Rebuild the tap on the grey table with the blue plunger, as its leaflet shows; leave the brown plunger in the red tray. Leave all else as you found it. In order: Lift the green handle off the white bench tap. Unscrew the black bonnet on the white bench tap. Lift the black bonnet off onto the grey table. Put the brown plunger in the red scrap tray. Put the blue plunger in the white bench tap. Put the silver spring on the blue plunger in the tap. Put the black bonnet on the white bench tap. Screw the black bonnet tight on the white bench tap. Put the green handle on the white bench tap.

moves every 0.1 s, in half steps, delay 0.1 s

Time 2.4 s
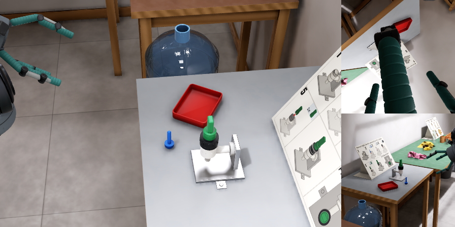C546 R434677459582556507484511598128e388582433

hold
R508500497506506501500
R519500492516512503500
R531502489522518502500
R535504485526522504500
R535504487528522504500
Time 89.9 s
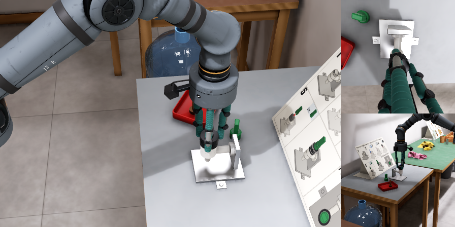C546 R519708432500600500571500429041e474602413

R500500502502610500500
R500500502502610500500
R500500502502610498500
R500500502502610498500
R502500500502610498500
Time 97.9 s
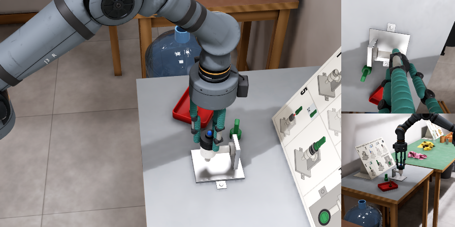C546 R519709432500600500447500416042e474601415

hold
hold
hold
R500480500
R500462500
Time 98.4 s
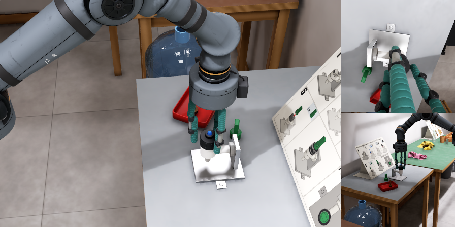C546 R519709432500600500446500416054e474601415

R500446502
R503444506500498498500
R507458515495490492500
R512478523489480485490
R515490531484474481500
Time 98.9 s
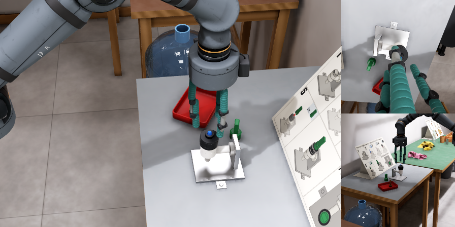C546 R520696434505600498450501413054e469594415

R515494533484474479500
R517496535484474479500
R517498533484474479500
R517504533484474479500
R515510531486472479500
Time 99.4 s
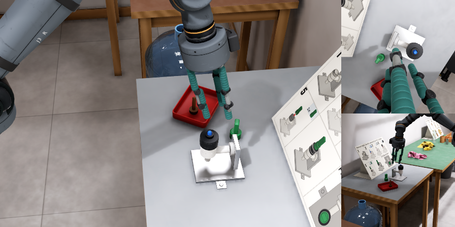C546 R524695442525596487473494404044e464593425

R512518525486472479500
R512522523484474479500
R512526523484474479500e494522525
R512530523486474479500e496526520
R511530517486474479500
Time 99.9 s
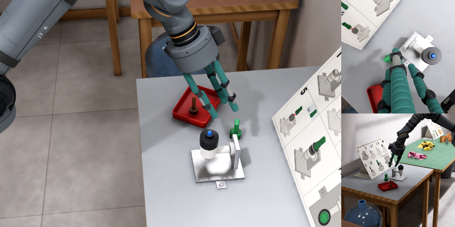C546 R528701449547587483496483401044e461595434

R510530519486472479500
R510528523486472479500
R512528521486474479500
R512526519486476479500
R509524517488478481500
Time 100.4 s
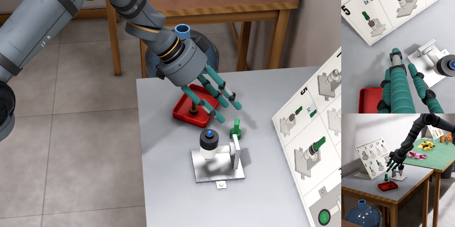C546 R531709455566574487516469406044e459605439

R505514512493486489500
hold
hold
hold
hold
hold
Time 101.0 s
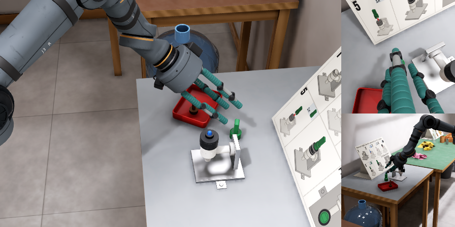C546 R532712457571569489521464409044e458611440

R510516497
R520534496
R526542496
R528542498
R528536496
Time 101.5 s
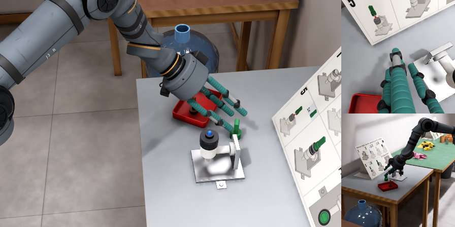C546 R536719456571569489521464409044e461616441

R526528496
R516516497
hold
hold
R500498500500500500475
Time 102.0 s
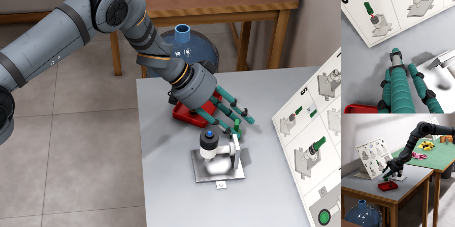C546 R540724455571569489521464409044e465623440

R500500500
hold
hold
hold
hold
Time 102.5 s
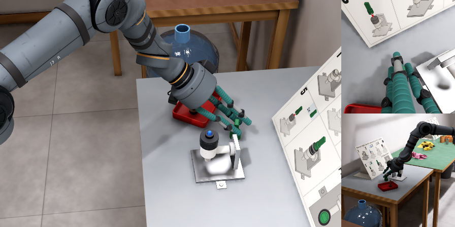C546 R540724455571569489521464409027e465623440

hold
hold
R500500500500500500490
hold
hold
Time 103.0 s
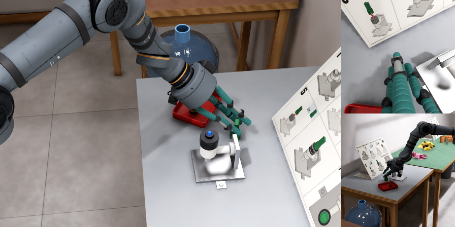C546 R540724455571569489521464409026e465623440

hold
hold
R500480500
R500458500500498500500
R500430500500494500500
R500408500500492500500
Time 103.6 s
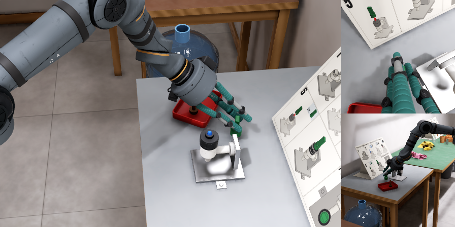C546 R540719455572569490521464409025e464619439

R500396500500490502500
R498394496498488500500
R486402481498488500500
R471416464500488500500
R451448442500486500500
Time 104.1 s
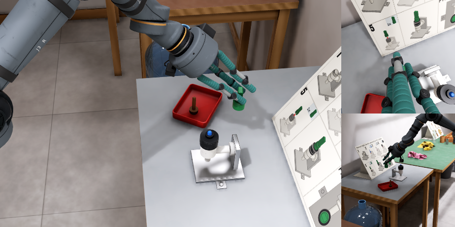C546 R539693454572569497531464412025e458597429

R437482423500488500500e461454423
R435500417500488502500e468466428
R439506425498490502500e468478434
R455518446498492502500e480494454
R473526470500494502500
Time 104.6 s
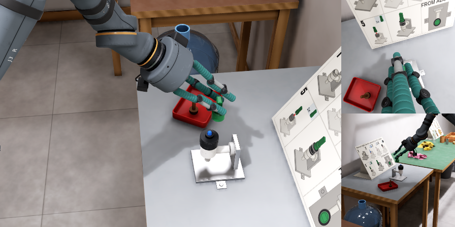C546 R524686436573569505541464416025e448585409

R489522489500496502500
hold
hold
hold
R502510500
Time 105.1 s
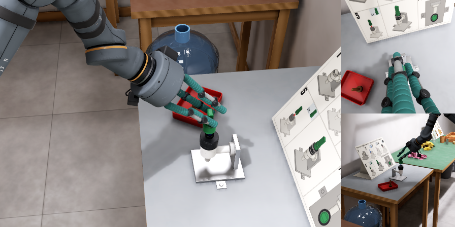C546 R520690432572569508544464417025e447587406

R504520498
R504522498
R500520500
R500516502
R500514500
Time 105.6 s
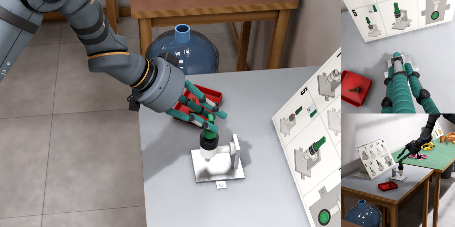C546 R521694431572569508543464417025e449590407

R500512500
R500518500
R500522500
R500526500
R500526500
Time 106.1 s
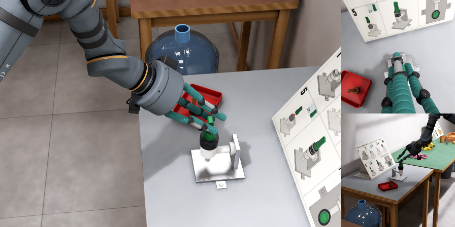C546 R520695431573568508543464417025e449592408

hold
hold
R500514500
R500504500
R500500498
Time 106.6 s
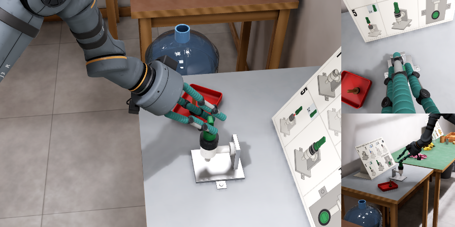C546 R520695431573568508543463417025e449592408

R500498498
hold
hold
R500496498500500500520
hold
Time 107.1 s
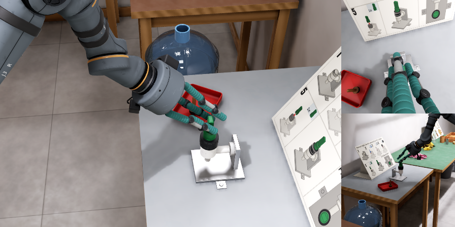C546 R521695431572569508543464417026e449591408

hold
hold
R500502502
hold
R492494501
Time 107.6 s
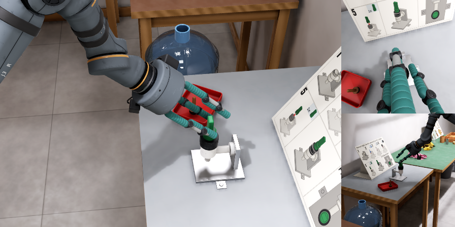C546 R521695431572569508543464417046e449591407

R482482500
R472468498500500500524
R465454495
R465440495
R472426496
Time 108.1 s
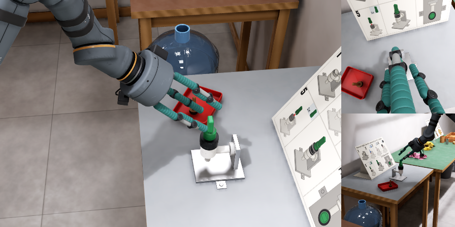C546 R514687431572569508543464417053e443585405

R480428498
R486446497
R492468499
R498486500
hold
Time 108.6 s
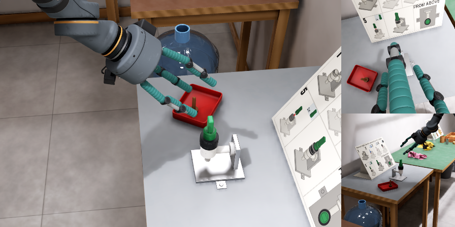C546 R510672430572569508544464417069e434574398

hold
hold
hold
hold
hold
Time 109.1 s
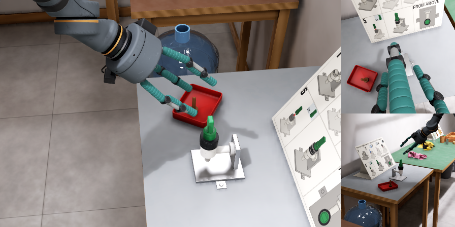C546 R510672430572569508543464417070e434573398

hold
hold
hold
hold
hold
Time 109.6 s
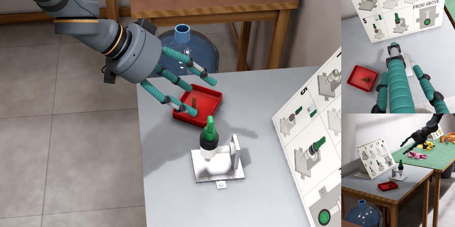C546 R510672430572569508543464417070e434573398

done
